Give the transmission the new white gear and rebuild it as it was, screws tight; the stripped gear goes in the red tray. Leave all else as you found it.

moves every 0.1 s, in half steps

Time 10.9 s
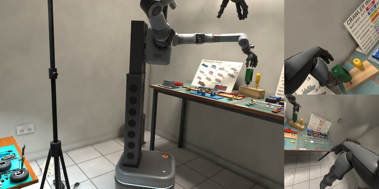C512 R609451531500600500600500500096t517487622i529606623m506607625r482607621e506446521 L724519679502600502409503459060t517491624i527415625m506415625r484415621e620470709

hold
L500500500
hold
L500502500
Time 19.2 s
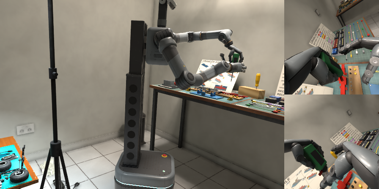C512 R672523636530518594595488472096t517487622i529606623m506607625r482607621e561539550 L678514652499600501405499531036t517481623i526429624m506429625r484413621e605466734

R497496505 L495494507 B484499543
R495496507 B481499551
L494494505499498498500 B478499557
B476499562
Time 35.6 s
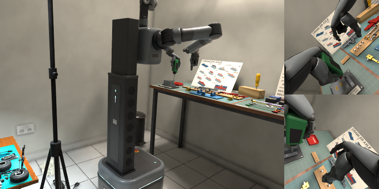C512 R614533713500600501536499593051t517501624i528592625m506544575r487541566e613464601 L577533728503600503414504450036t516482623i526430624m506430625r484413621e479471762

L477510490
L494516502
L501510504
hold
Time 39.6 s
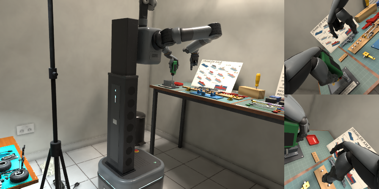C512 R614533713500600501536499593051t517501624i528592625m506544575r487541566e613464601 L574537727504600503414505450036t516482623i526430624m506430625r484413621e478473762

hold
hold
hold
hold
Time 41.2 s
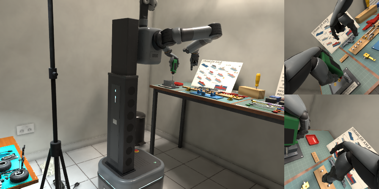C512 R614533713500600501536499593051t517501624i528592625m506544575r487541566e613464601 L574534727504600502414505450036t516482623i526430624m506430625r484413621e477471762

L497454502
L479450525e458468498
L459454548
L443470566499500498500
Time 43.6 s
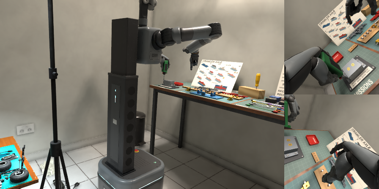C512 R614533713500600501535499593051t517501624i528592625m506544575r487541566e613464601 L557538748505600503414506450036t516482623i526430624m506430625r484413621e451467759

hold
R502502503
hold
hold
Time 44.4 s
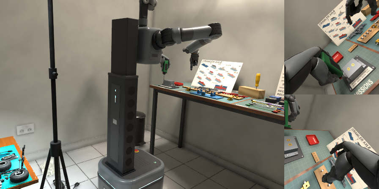C512 R614533713500600501535499593051t517501624i528592625m506544575r487541566e613464601 L557538748505600503414506450036t516482623i526430624m506430625r484413621e452467759

hold
L497520502
hold
R502502503 L497520502
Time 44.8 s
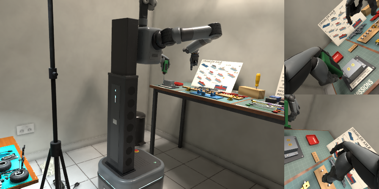C512 R614533713500600501536499593051t517501624i528592625m506544575r487541566e613464601 L557538748505600503414506450036t516482623i526430624m506430625r484413621e451467759

hold
L497520502
hold
L497520502
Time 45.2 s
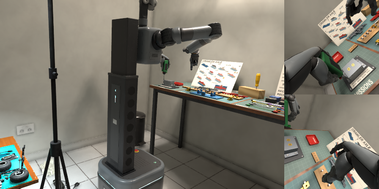C512 R614533713500600501536499593051t517501624i528592625m506544575r487541566e613464601 L557537748505600503414506450036t516482623i526430624m506430625r484413621e451467759

hold
L497520502
hold
L498520501
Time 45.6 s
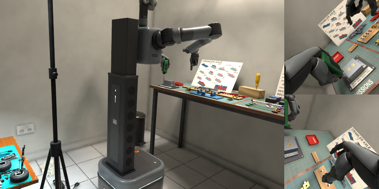C512 R614533712500600501536499593051t517501624i528592625m506544575r487541566e613464601 L557537748505600503414506450036t516482623i526430624m506430625r484413621e451467759

hold
L497518502
hold
hold
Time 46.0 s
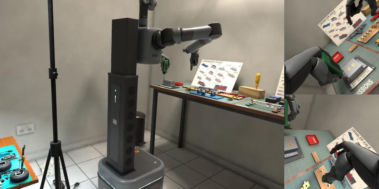C512 R614533713500600501536499593051t517501624i528592625m506544575r487541566e613464601 L557537748505600503414505450036t516482623i526430624m506430625r484413621e451467759

hold
hold
hold
hold
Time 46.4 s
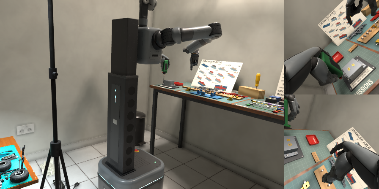C512 R614533713500600501536499593051t517501624i528592625m506544575r487541566e613464601 L557537748505600503414506450036t516482623i526430624m506430625r484413621e451467759

L498516501
L500508503
L501498502
L501496502
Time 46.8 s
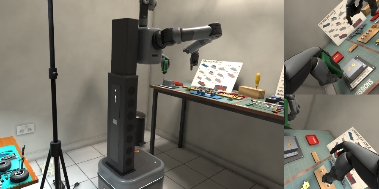C512 R614533713500600501536499593051t517501624i528592625m506544575r487541566e613464601 L557537748504600502414505450036t516482623i526430624m506430625r484413621e451467759

L500494500
hold
L499492498
L499492498
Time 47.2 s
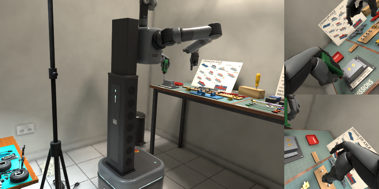C512 R614533713500600501536499593051t517501624i528592625m506544575r487541566e613464601 L557536748504600502414505450036t516482623i526430624m506430625r484413621e451466759

L500492500
L500490500
L498488507
L492484532
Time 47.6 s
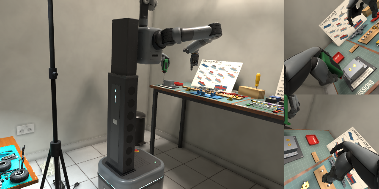C512 R614533713500600501536499593051t517501624i528592625m506544575r487541566e613464601 L557534749504600502414505450036t516482623i526430624m506430625r484413621e450466758

L494486553500500497500
R498500501 L521500532e514500504
L549514497
L546514484
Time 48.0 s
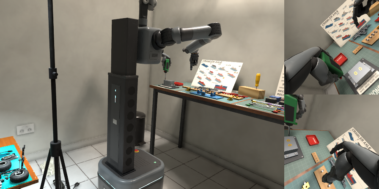C512 R614533713500600501535499593051t517501624i528592625m506544575r487541566e613464602 L563535754506600502414506450036t516482623i526430624m506430625r484413621e453466759

R505502496 L521506491
hold
hold
R496498501 L494498499
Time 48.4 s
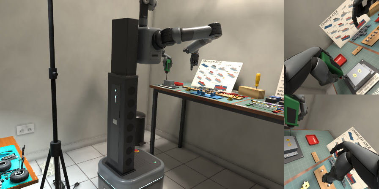C512 R614533713500600501536499593051t517501624i528592625m506544575r487541566e613464601 L563536753506600503414506450036t516482623i526430624m506430625r484413621e455467760

hold
hold
hold
L500498497
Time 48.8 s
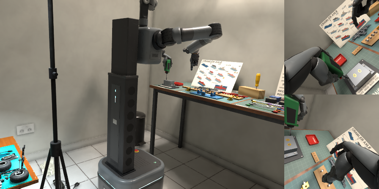C512 R614534713500600501536499593051t517501624i528592625m506544575r487541566e613464601 L564536753506600503414506450036t516482623i526430624m506430625r484413621e455467760

L502498499
L502498499
hold
hold
hold
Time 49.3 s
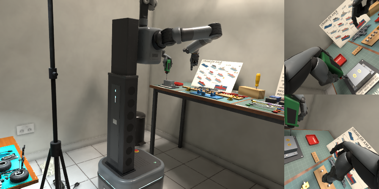C512 R614534713500600501536499593051t517501624i528592625m506544575r487541566e613464601 L564536753506600503414506450036t516482623i526430624m506430625r484413621e456467760

L499500498
L500502500500500503500
L500502500
L500500500
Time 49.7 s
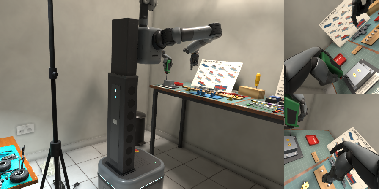C512 R614534713500600501536499593051t517501624i528592625m506544575r487541566e613464601 L564537753504600502414505450036t516482623i526430624m506430625r484413621e456468760

L499506498
L499514498
L499518498
L499520498
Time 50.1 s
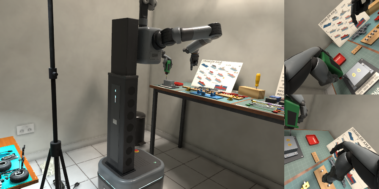C512 R614533713500600501535499593051t517501624i528592625m506544575r487541566e613464601 L564538753505600503414506450036t516482623i526430624m506430625r484413621e457468760

L498522501
hold
R502502503
hold
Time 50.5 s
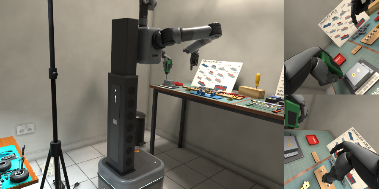C512 R614533713500600501536499593051t517501624i528592625m506544575r487541566e613464601 L564538753505600503414505450036t515482623i526430624m506430625r484413621e457469760

hold
hold
hold
L497520502
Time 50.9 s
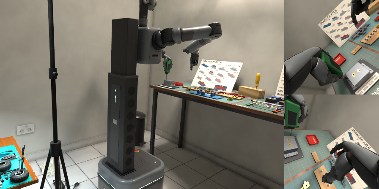C512 R614533712500600501536499593051t517501624i528592625m506544575r487541566e613464601 L564538753505600503414506450036t515482623i526430624m506430625r484413621e457469760

hold
hold
hold
hold
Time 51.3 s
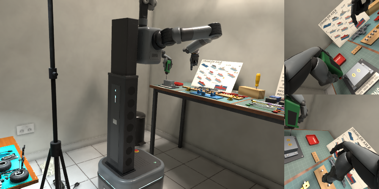C512 R614533713500600501536499593051t517501624i528592625m506544575r487541566e613464601 L564538753505600503414506450036t515482623i526430624m506430625r484413621e457469760

L497520502
hold
hold
hold
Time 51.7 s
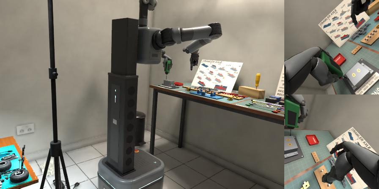C512 R614533713500600501536499593051t517501624i528592625m506544575r487541566e613464601 L564538753505600503414506450036t515482623i526430624m506430625r484413621e457469760

L497518502
hold
L500518503
hold
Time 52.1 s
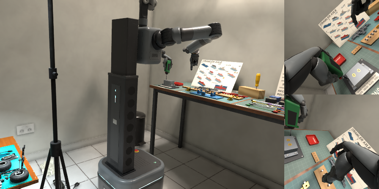C512 R614533713500600501536499593051t517501624i528592625m506544575r487541566e613464601 L564538753505600503414505450036t515482623i526430624m506430625r484413621e457468760

L497516502
hold
hold
hold
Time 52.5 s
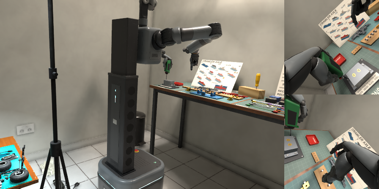C512 R614533713500600501536499593051t517501624i528592625m506544575r487541566e613464601 L564537753505600503414505450036t515482623i526430624m506430625r484413621e457468760

hold
hold
hold
hold
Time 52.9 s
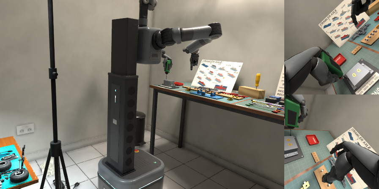C512 R614533713500600501536499593051t517501624i528592625m506544575r487541566e613464601 L564537753505600503414505450036t515482623i526430624m506430625r484413621e457468760

hold
hold
hold
hold
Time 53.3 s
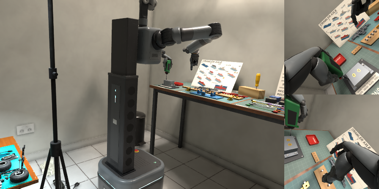C512 R614533713500600501536499593051t517501624i528592625m506544575r487541566e613464601 L564537753505600503414506450036t515482623i526430624m506430625r484413621e457468760

hold
Ri500501500m500500502
Rt500496500i500505500m500502515
Rt500491499i501510499m500516535
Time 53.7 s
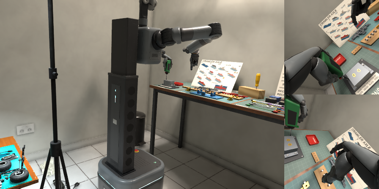C512 R614533713500600501536499593055t517498624i528596625m506544586r487541566e613464601 L564537753505600503414506450036t515482623i526430624m506430625r484413621e457468760

Rt500488498i501512498m500547544
Rt500491498m500558531
Rm500540513
Rm500521501
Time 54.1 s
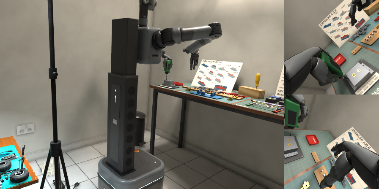C512 R614533713500600501536499593096t517488622i529606623m506601626r487541566e613464601 L564537753505600503414506450036t515482623i526430624m506430625r484413621e457468760

Ri500501500m500508499
hold
hold
hold
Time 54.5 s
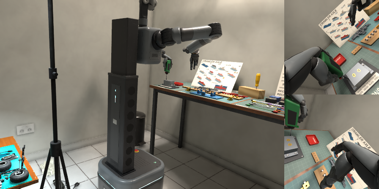C512 R614533713500600501536499593096t517488622i529607623m506607625r487541566e613464601 L564537753505600503414506450036t515482623i526430624m506430625r484413621e457468760

hold
hold
hold
Rt500509502i500498501m500498500 L498508501
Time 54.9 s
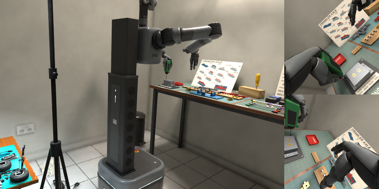C512 R614533713500600501536499593096t517488622i529606623m506607625r487541566e613464601 L564537753505600503414505450036t516482623i526430624m506430625r484413621e457468760

Rt500512502i499492502m500492500 L500498500
Ri499489501m500488500 L501496502
Ri499494500m500490500 L500494500
Ri500497500m500495500
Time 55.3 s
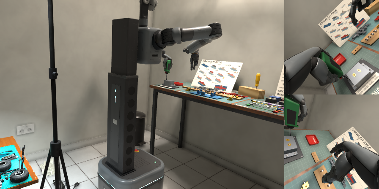C512 R614533713500600501536499593080t517499624i528596625m506595625r487541566e613464601 L564537753504600502414505450036t516482623i526430624m506430625r484413621e456468760

R496500501t500503500m500499500 L499492498
R482510509500504500500t500500499i500498500 L500492500
R462524523500508500500t500499500 L500490500
R441536535500512500500 L498482501
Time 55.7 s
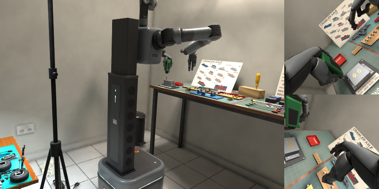C512 R609537716500600501539499592078t517500623i528594625m506595625r487541566e614466605 L564535753504600502414505450036t516482623i526430624m506430625r484413621e456468760

R427542543500518500500e501530568 L498472501
R421542545500522500500 L500460500
R419542547500522500500 L498452504
R419542547500524500500m500499500 L490448536498492501500
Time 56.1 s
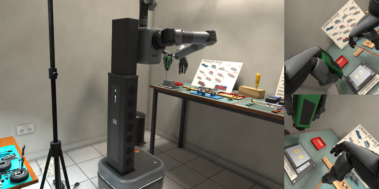C512 R592546727500600500553500585079t517499624i528594625m506595625r487541566e613474621 L564527754505600502414505449036t516482623i526430624m506430625r484413621e455465759

R421542545500526500500 L482450573498486501500
R421546545500528500500e464542593 L475462597497484502500
R424550546499530498500e454542593 L471474605497486502500
R431556542500530497500e446550587 L470482606500486503500
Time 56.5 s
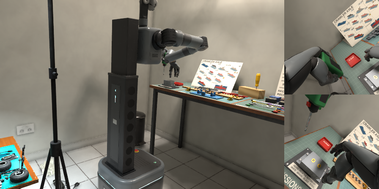C512 R576556737500600499570500571078t517499624i528594625m506594625r487541566e606483640 L558520775503600501420502440036t516482623i526430624m506430625r484413621e450463757

R441562535502530499500e445550572 L471484605500486503500
R465556517501520502500 L473484604498488501500
R488546504 L473484604500490500500
R502534499 L473482604501490502500
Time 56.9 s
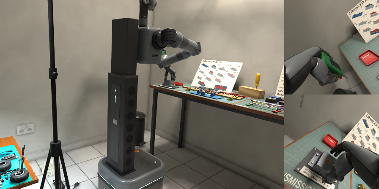C512 R570568740500600500578500563078t517499624i528594625m506594625r487541566e598492651 L552517798501600500426501433036t516482623i526430624m506430625r484413621e448463757

R500526497 L475482600500490503500
R500514497 L477484583500492500500
L482488563500494500500
L488492533
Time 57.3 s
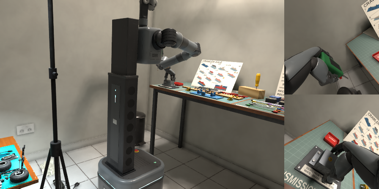C512 R570570740500600500578500563078t517499624i528594625m506594625r487541566e597494651 L549514814501600499429500430036t516482623i526430624m506430625r484413621e451465758

L496494508
hold
R500498500
L499498498
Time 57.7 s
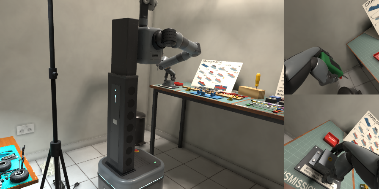C512 R570570740500600500578500563078t517499624i528594625m506594625r487541566e597494651 L548514815501600500429500429036t516482623i526430624m506430625r484413621e451465759

R499496498
R499494496
hold
hold
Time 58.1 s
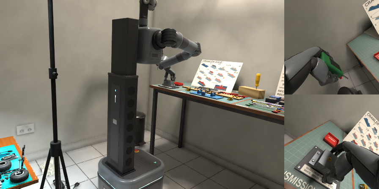C512 R570569740500600500578500563078t517499624i528594625m506594625r487541566e597494650 L548514815501600500429500429036t516482623i526430624m506430625r484413621e451465758

hold
L502498499
Rt500503500i500497500m500497500
R500500497t500505500i500495500m500495500
Rt500505500m500495500
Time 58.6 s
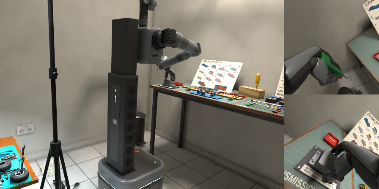C512 R570569740500600500578500563073t517502624i528591625m506591625r487541566e597494650 L548514815501600500429500429036t516482623i526430624m506430625r484413621e451465759

Rt500505500i500495500m500495500
Rt500505500i500495500m500495500 L499496498
Rt500505500i500495500m500495500
Rt500504500i500495500m500495500
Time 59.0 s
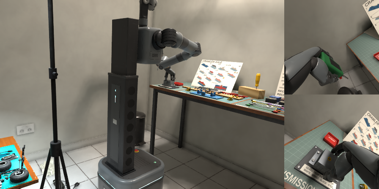C512 R570570740500600500578500563062t517507624i527586625m506585625r487541566e597494650 L548514815501600500429500429036t516482623i526430624m506430625r484413621e451465758

Rt500504500i500495500m500495500
Rt500504500i500495500m500495500
Rt500504500i500495500m500499500
Rt500502500i500499500m500499500
Rt500508500i500497500m500496499r500500499
Rt501515498i500494499m500493498r500500497
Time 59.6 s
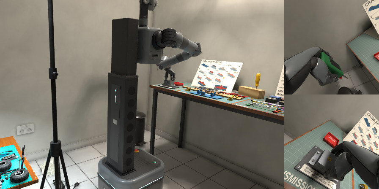C512 R570570740500600500578500563053t517511624i527581625m506581625r487541566e597494650 L548514815501600500429500429036t516482623i526430624m506430625r484413621e451465759

Rt501516498i499493499m500492498
R500496500t501517498i499491499m500491498r500500497
R500486500r500500497
R500478500
